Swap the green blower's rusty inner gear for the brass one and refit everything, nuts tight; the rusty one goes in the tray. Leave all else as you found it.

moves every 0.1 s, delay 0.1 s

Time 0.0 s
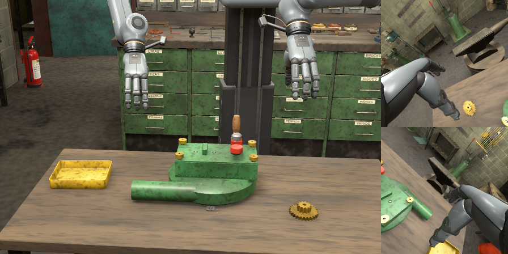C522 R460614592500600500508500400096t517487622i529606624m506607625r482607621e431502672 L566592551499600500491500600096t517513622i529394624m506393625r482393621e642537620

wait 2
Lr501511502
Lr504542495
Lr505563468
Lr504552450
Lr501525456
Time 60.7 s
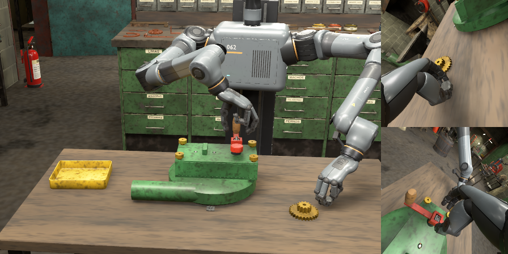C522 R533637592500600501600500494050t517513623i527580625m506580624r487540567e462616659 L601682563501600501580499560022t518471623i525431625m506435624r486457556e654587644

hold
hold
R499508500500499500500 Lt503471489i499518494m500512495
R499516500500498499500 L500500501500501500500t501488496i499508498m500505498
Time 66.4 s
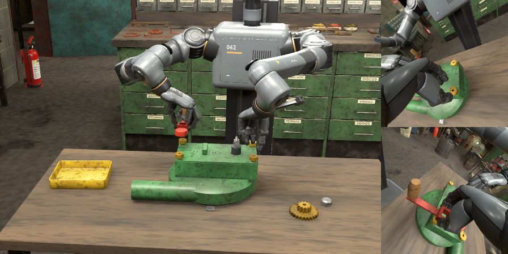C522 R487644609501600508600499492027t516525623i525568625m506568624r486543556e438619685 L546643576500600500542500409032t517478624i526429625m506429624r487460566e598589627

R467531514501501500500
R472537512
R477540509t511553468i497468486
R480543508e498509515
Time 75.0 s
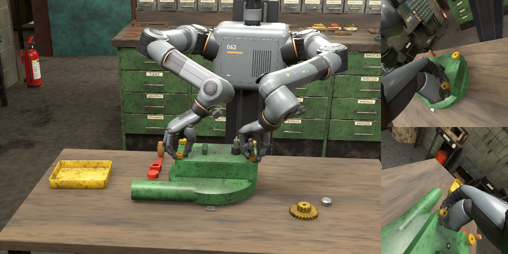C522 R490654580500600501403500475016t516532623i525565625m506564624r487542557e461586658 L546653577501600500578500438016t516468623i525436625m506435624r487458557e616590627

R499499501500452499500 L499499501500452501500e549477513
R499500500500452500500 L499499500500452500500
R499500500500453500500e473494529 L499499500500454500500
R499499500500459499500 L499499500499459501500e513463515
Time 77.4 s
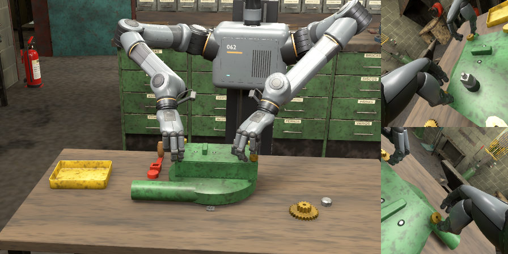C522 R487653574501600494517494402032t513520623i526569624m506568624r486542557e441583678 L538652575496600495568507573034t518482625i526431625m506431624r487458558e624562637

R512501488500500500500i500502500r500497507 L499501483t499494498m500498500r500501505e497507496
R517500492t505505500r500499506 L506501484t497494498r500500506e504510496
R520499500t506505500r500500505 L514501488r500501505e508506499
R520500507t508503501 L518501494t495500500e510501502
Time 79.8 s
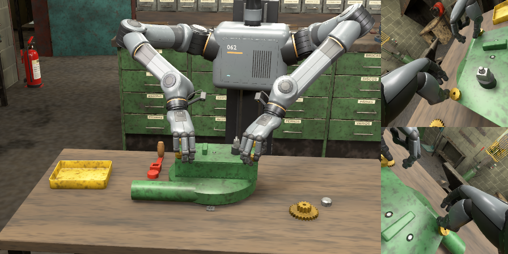C522 R495653575501600494518494402026t522529623i526571624m506571624r487540566e442583676 L545652570496600494567507574024t513470622i526429625m506429624r487460566e629564637

R488501509t498491501 L498501514t501512502e507501502
R485500506t496492501 L494500513500501500500t504509502
R484500501t494493501 L490500509
R485501495t492497500 L488500505t504500500
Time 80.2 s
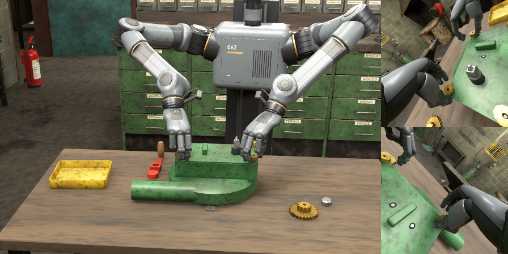C522 R490653577501600494518494402037t522518624i526571624m506571624r487540566e440583680 L543652575495600494568507573039t515484624i526429625m506429624r487460566e631564638

R489501490t493501499 L488501500t503497500
R495501489t495504499 L489501497t503495499
R495500492502500500500t498505499 L493501502502500499500t501493499
R492500499503500500500t500505500 L497501507503500498500t500491499
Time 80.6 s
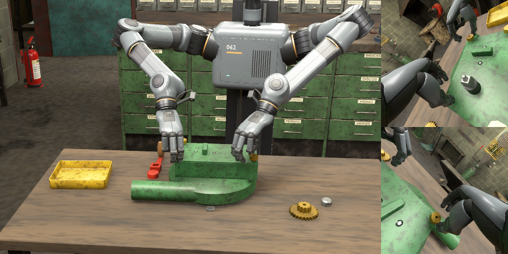C522 R486653574501600495517495402036t514519623i526571624m506571624r487540566e441583679 L538652576496600496568506573037t519482624i526429625m506429624r487460566e627564636

R496500509502500501500t501504500 L505500508
R503499516501500501500t502502500 L514499507t499498500
R512500515502500500500t502501500 L519500501501499498500
R516500510503500500500 L518501495502500497500e506498503
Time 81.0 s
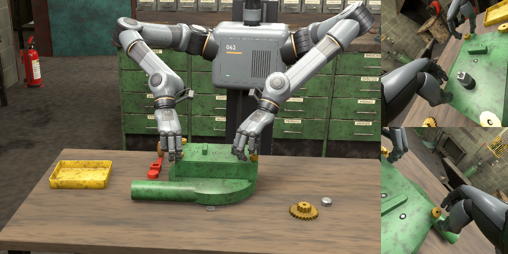C522 R487653579501600498517498402032t516522623i526571624m506571624r487540566e440582681 L543652578499600498568503573032t518477623i526429625m506429624r487460566e629562638

R511501505503500501500t501500500 L510501495502500498500e504501501
hold
hold
hold
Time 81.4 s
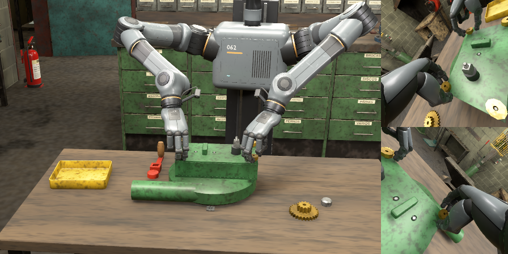C522 R490653580500600501517501402032t517523623i526571624m506571624r487540566e440581680 L546653577500600499568500573032t517477623i526429625m506429624r487460566e630563638

hold
hold
L500501500
L500501500
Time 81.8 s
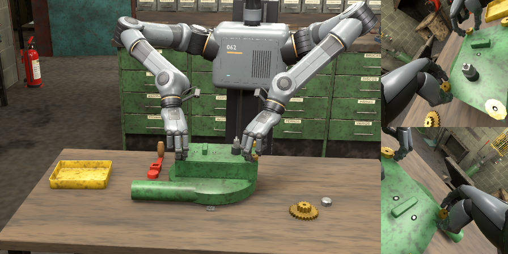C522 R490653580500600501517501402032t517523623i526571624m506571624r487540566e440581680 L546653577500600499568500573032t517477623i526429625m506429624r487460566e630563638

hold
hold
R501499496498500499500 L497500497499500501500
R500498491496500499500 L493499494498500503500
R496498490495500499500 L490499496497500504500
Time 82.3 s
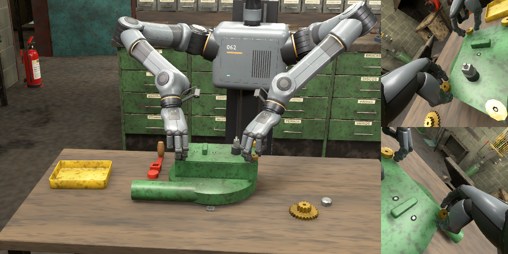C522 R490653579501600499517499402032t517522623i526571624m506571624r487540566e440582679 L545653576499600498568502573032t517477623i526429625m506429624r487460566e630564637

R493499491495500499500 L489499499497500503500t499499500
R493499490t500505500e502499497 L488500499498500502500
R495500487t500507499 L487499496t500494499
R500500485t500509499 L489500491t501491499
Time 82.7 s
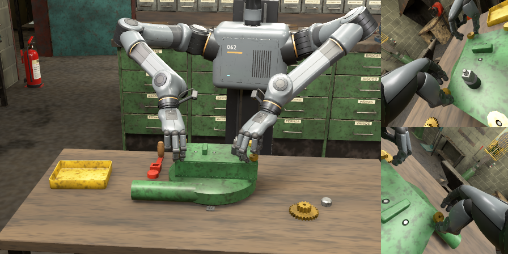C522 R487652575501600494517494402039t516516624i526571624m506571624r487540566e441582679 L540652576495600495568507573039t516484624i526429625m506429624r487460566e629567636

R505500486t502511499 L492500486t500489499
R511500488t504512499 L498500484t499489499
R516499492t505511499 L505500484t497492499
R519499500t506508499 L513500488e499496502
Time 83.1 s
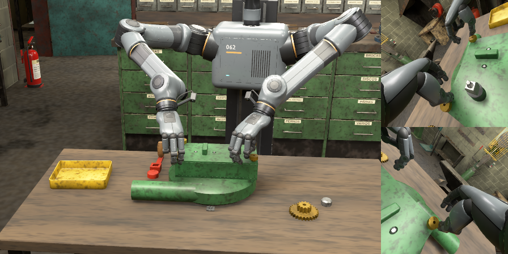C522 R488653570502600494517494402030t513524623i526571624m506571624r487540566e443583675 L536652571495600495568507573029t520474623i526429625m506429624r487460566e625567634

R518499507t506502500 L517500494t496500499
R511500512t505497501 L516500501t497504500
R503500514t503494501 L513501507t497507501
R496500514t501493501 L508501511t498510502
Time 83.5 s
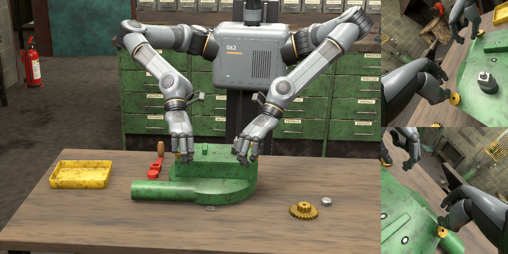C522 R494652573502600493518493402023t520532622i526571624m506571624r487540566e443583676 L543652568495600495568507573022t516467621i526429625m506429624r487460566e629566636

R493501512t499490502 L504501513t500513502
R489501509t497488502 L499501514t502514502
R485501506t495488502 L493500514t504511502
R483501501t493489501 L489500511t505506501
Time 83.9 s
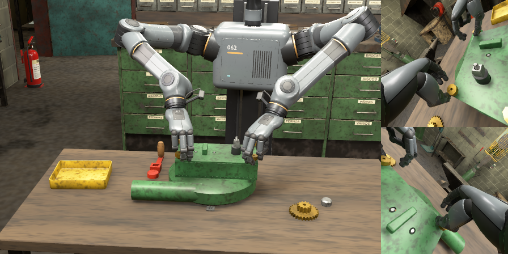C522 R493652577502600493518493402029t524526623i526571624m506571624r487540566e440583679 L545652573495600495567507573035t512480623i526429625m506429624r487460566e632566637

R482501497t491493500 L488500508t505501501
R485502500502500500500t491499500e500494502 L493501508502501498500t504498500
R493502506504500500500t496503500 L502502508503500497500t502497500
R505499508504500501500t501505500 L511500504503500497500t499495499
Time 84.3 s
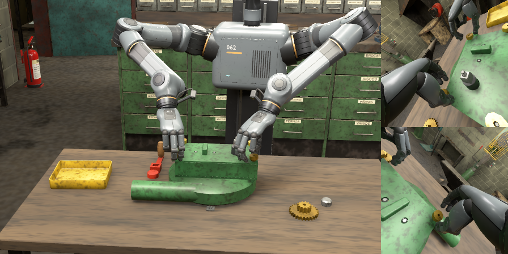C522 R486653578502600496517495402038t514516624i526571624m506571624r487540566e440581681 L541652577497600496568505573038t518483624i526429625m506429624r487460566e630565637

R514500508504500501500t503505499 L515500498503500497500
R512500504t502504499 L510500496t498496500e497492503
Rt501502500 Lt499498500
hold
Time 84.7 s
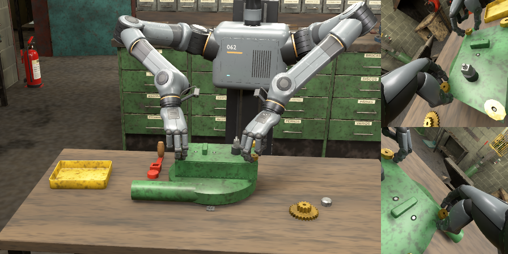C522 R490653580501600500517500401033t516522623i526571624m506571624r487540566e440581680 L546653577500600500568500573033t517478624i526429625m506429624r487460566e630562638

R498500501
R499499501
hold
hold
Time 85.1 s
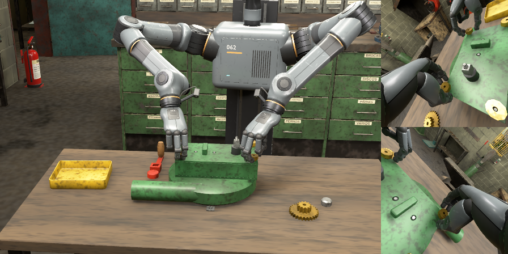C522 R490653580501600500517500401033t517522624i526571624m506571624r487540566e440581680 L546653577500600500568500573033t517478624i526429625m506429624r487460566e630562638

R501500495499500500500 L496500497499500501500
R501499491497500500500 L493499494497500503500
R497499490496500500500 L491499496497500503500
R493499491496500500500 L490499500497500503500
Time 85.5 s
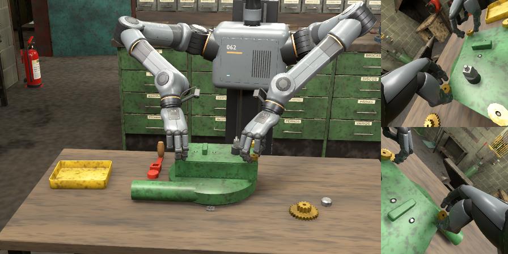C522 R490653578501600497517497401036t517519624i526571624m506571624r487540566e441582679 L544652575498600497568504573036t516481624i526429625m506429624r487460566e630564637

R493499489t500505499 L488500499t501495500
R495500487t500508499 L488501495499500501500
R500500486t501510499 L488500491t501491499
R505500486t502512498 L492500487t500489499
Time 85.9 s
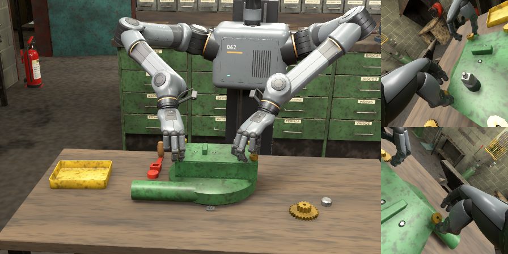C522 R487652574501600495517495402039t515516624i526571624m506571624r487540566e442582678 L539652575496600495568507573039t518484624i526429625m506429624r487460566e628566635

R512500488t504512498 L499501484t498489498
R516499492t505510499 L506501484t497492498e493497499
R519499500t506507499 L513501489t496496499
R518500508t506502500 L517500494500500500500t496500500
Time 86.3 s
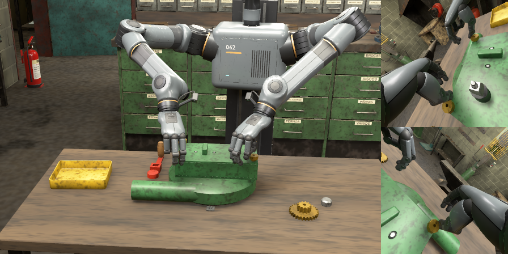C522 R490652570501600494517494402026t515529622i526571624m506571624r487540566e444583674 L537652569495600495568507573026t519471622i526429625m506429624r487460566e625565635

R516501514501500500500t505497501 L521500497501500499500t497504501
R512501517503500500500t502495502 L521501501502500498500t497508502e509496505
R501501518t499494502 L515502510502500498500t498510502e514501505
R491500517t497495501e492494513 L508500517t501506501e516502505
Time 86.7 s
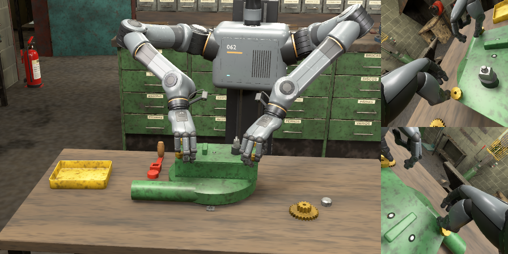C522 R497652576501600497517497402027t520527623i526571624m506571624r487540566e443582676 L546652569497600497568504574028t515473623i526429625m506429624r487460566e630565637

R485501512502500500500t497496500 L500500519502500498500e507499503
R483500506504500501500 L493500518503501497500e497496501
R488501503 L493502511e495496500
L497501503
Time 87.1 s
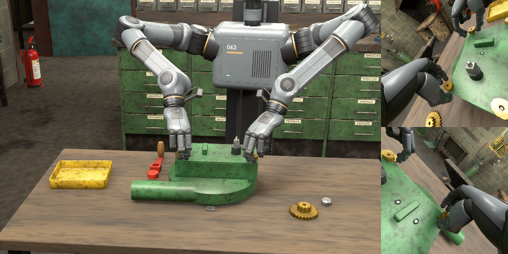C522 R490653580500600500517500401032t517523623i526571624m506571624r487540566e441580680 L546653577500600500568500573032t516478624i526429625m506429624r487460566e631564638

R500500500
hold
R501500499 L501499500500499500500
hold
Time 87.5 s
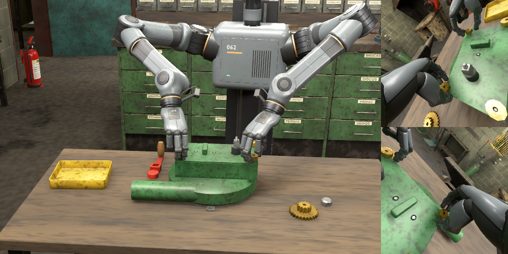C522 R490653580500600501517501401032t517523623i526571624m506571624r487540566e441580680 L545653577500600500568500573032t517478624i526429625m506429624r487460566e630564638

R500500500500501499500t500502500m500499500 L500500500500502500500t500499500i500501500m500501500
R500500500500504499500t500508499i500497500m500496499r500500499 L501500500500505500500
R500500500500510500500t500503500i500499500m500499500r500499500 L501499500500509500500
R500500500500516500500t500499500 L500499500500515500500
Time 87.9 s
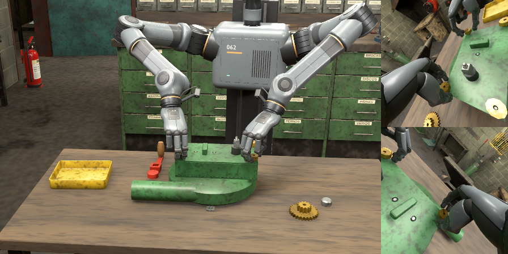C522 R490653580501600501513501401026t517526623i526570624m506569624r487540566e441581679 L546653577500600500572500570031t517477624i526430625m506430624r487460566e630563638

R501499500500520500500r500500501 L500500499500520500500
R501500500500523500500 L500500499499524500500e513526493
R501500500500526500500 L500501500500526500500e519541490
R501500499500526500500 L502500500500527500500e515544490
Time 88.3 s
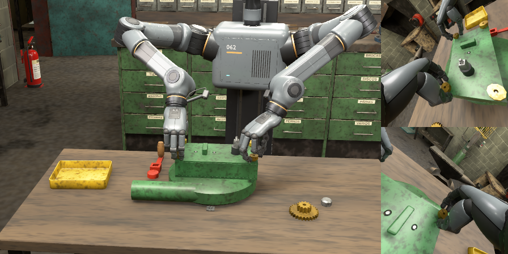C522 R489653580501600501481501402029t517524623i526570624m506570624r487540567e443582676 L545653577500600500590500544031t517477624i526430625m506430624r487460566e634572636

R501499499500528501500 L501499500500529500500e507544490
R500500500500536501500 L501500500500536500500
R500500500500544500500e525500473 L500500499500544500500
R500500499500550500500 L499499498499551500500
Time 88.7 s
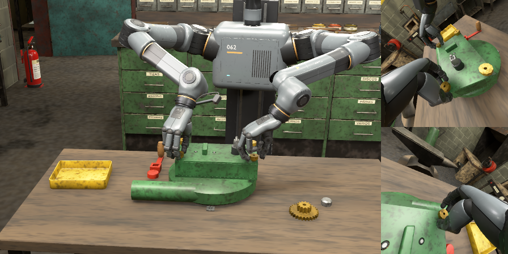C522 R490653580501600500436501423030t517524623i526570624m506570624r487540567e451582667 L546653577500600501600500496031t517477624i526430625m506430624r487460566e632589631

R500500499500553500500 L499499499499554500500
R501500500501539501500e529505477 L499500500500540500500
R501500501501517501500 L498500501500518499500
hold
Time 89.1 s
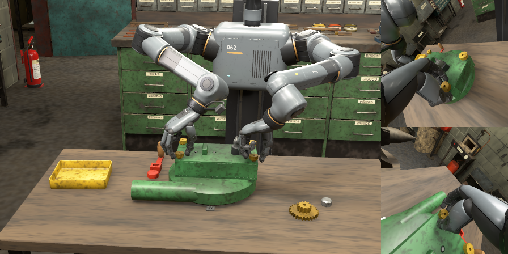C522 R490653579501600500403501476030t517524623i526570624m506570624r487540567e462584658 L546653576499600501578501437031t517477624i526430625m506430624r487460566e617595626

L500498501
R500500501500500500500 L500499500500500500500
R500501499 L500500499
Rt500503500i500497500m500496500 L500500499500499500500t500496500i500504500m500503500
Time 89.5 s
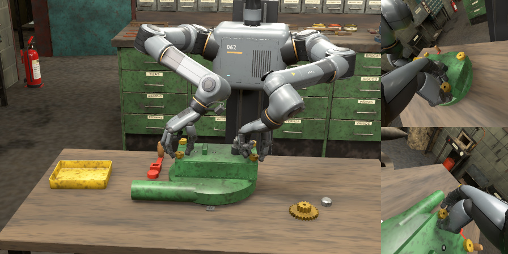C522 R490653580500600500403500477030t517524623i526570624m506570624r487540567e462584658 L546653577500600501577501436031t517477624i526430625m506430624r487460566e616595626

R500501500501498500500t500509500i499491500m500495500 L500500500500498500500t500495500i499509500m500509501
R500500501501497500500t500509500i499490500m500495500 L500500500500497500500t500495500i500505500m500510500
R500500501500496500500t500500501i500495500m500495500 L500500500500496500500t500495500i500501500m500505500
R500501500500494500500t500502499i500497499m500499499 L501500499500494499500t500497499i500503499m500501499
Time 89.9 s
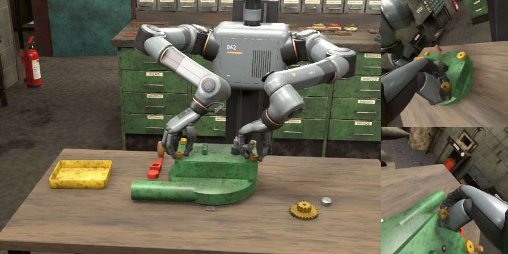C522 R490653580500600501403501474021t517528624i525565625m506565625r487540567e461584658 L546653577500600501579501439021t517473624i525435625m506436625r487460566e617595626

R500501500500489500500t502517495i499491497m500493497r500500498 L501500499500489499500t502483495i499511497m500507496r500499498e511494502
R500501500500481500500t504532487i499484494m500488494r500500497 L500500500500481500500t504471488i499518494m500515493r500500497
R500500500500467500500t505538483i498481493m500484493 L500500500499466500500t504468487i498519494m500516493
R499500500500455499500r500500497e470494527 L500500500499455500500t505466484i498521492m500517492r500500497e541481514
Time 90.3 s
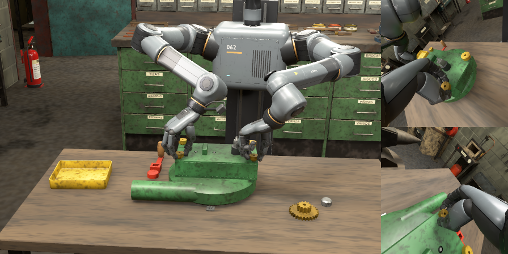C522 R490653580500600501412501452017t517530623i525563624m506563624r487540565e455583663 L546653576501600501591499459017t517470623i525435625m506437624r487460564e627592629

R499500501500454499500i498481493m500484493r500500497 L500499500500454501500r500500497
R499500500500457500500r500500497 L500500499500457501500r500500497e523470514
R499500500500461500500t504535484r500500497 L500500499500461500500r500500497
R499500500500466499500 L500500499500466500500e501467509
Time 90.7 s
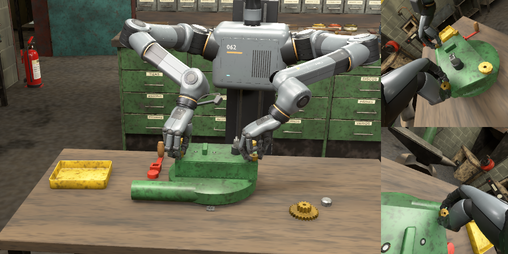C522 R490653580499600501460501408016t517531623i525564625m506563624r487540561e444582674 L546653576501600500597499524016t517469623i525435625m506438624r487460561e637580634

R499500499500468499500r500501497 L500500500500469500500t505467485r500499497
R499500499500469500500e493496512 L500500500500469500500e496477506
R499500499500468500500e496493509 L499500500500468500500
R498500499500467499500r500501498e499490506 L499500500500467501500r500499499
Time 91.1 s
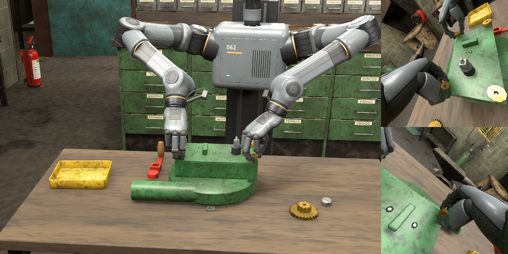C522 R490653580499600501508501400016t517531623i525564625m506564624r487541558e441580679 L546653577501600500575499566017t517469623i525436625m506438624r487459558e635571637

R498500499500467499500 L499500500499466501500
R498500499500467500500 L499500499499466500500
R499500498500466500500e499519494 L499500499500466500500
R499500498500465500500e498534492 L499500499500465500500
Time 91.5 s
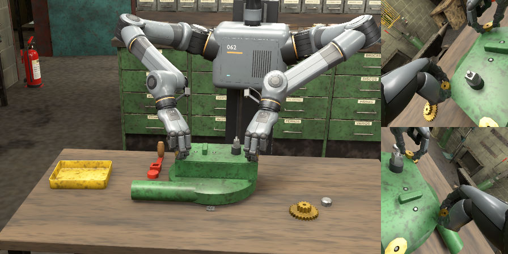C522 R490653580499600501555501416016t517531623i525564625m506563624r487542556e441582678 L546653577500600499533500594017t517469623i525436625m506438624r487458557e632572634

R499500498500460500500e503542485 L498500499500460500500e470497492
R499500498500455499500 L499500499500455500500
R499500498501451499500 L499500499500452500500
R499500498501449500500 L499500498500449500500e454506492
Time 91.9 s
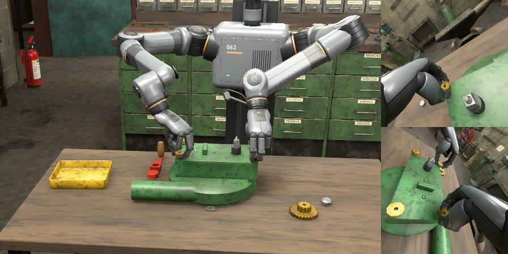C522 R489653580500600500593500464016t517531623i525564625m506563624r487542556e447596669 L545652577500600499471501596017t516469623i525436625m506438624r487458557e617573630

R500500498500449500500 L499501498501449500500
R500500497500451500500e558501458 L499500498501451500500e457511497
R500499498501467500500 L499499499501467499500
R501497499501486500500 L500497499500487499500
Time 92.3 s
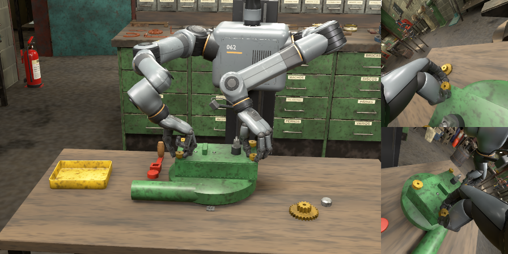C522 R489653580501600500594499535016t517531623i525564625m506564624r487542556e466598654 L545652577500600500415500553016t516470623i525436625m506438624r487458557e601577629

R501495499t503534484i498479492r500501500 L500496499
R501493499 L499494499
R501492499t503533485i498480492m500484493 L500494499
R500492499 L500494500
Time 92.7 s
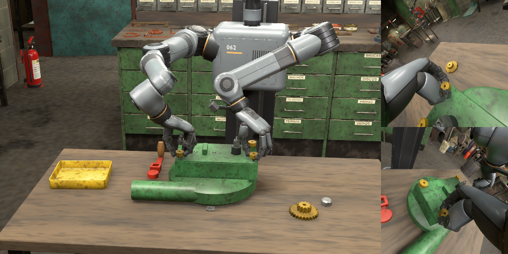C522 R489652580501600500591499541016t516531623i525564625m506564624r486543556e468597653 L545651576501600499413501548016t516470623i525436625m506438624r487458557e600576629

R500495500t504528489i499483494m500486494 L500495501
Rt503524491i499485495m500488495
Rt504528489i499484494m500486494
Rt504532486i499482493m500485493
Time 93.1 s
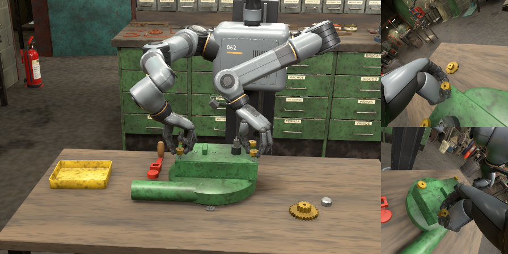C522 R489650580501600500591499541017t516531623i525564625m506564624r486543556e468597653 L545649576501600499413501549016t516470623i525436625m506438624r487458557e601575629

Rt505535484i498480492m500483492
hold
R500499501 L500499500
R499493501500502500500 L502493499500504500500
R497486502500505500500 L504486498500510500500
R488492506500516500500 L509489496500523501500
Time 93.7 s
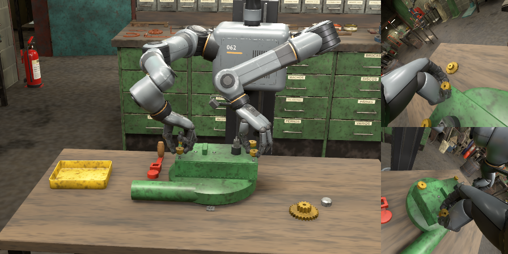C522 R489648580501600500592499539016t516531623i525563625m506564624r486543556e466596654 L546647576501600500415501553016t516470623i525436625m506438624r487458557e603574629

R477506512500530500500t505530487i499483493m500485493e449498536 L513499493500537501500e541489504
R469519516500539500500t504528489i499484494m500486494 L516510491500546500500e549494506
R467525516500542500500t505532486i499482493m500485493 L516516491500548500500e551501508
R468529516500543499500t505535484i498480492m500483492 L517522491500548500500e550509509
